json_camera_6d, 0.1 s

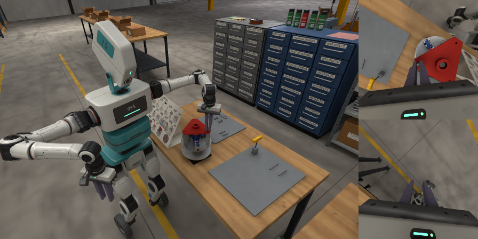R -307 330 901, 5 83 56, -96 -11 25, 30. L 176 53 1279, 4 83 56, -94 -15 30, 9. Base. Camera 1789, -5 -83 -56
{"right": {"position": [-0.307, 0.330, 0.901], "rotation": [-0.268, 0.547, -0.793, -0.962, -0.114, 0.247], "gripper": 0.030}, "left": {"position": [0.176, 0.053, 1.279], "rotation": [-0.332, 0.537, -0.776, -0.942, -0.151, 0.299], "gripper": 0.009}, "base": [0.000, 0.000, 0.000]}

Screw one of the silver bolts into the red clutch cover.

{"right": {"position": [-0.307, 0.330, 0.901], "rotation": [-0.268, 0.547, -0.793, -0.962, -0.114, 0.247], "gripper": 0.030}, "left": {"position": [0.177, 0.053, 1.279], "rotation": [-0.753, 0.394, -0.527, -0.657, -0.398, 0.641], "gripper": 0.000}, "base": [0.000, 0.000, 0.000]}
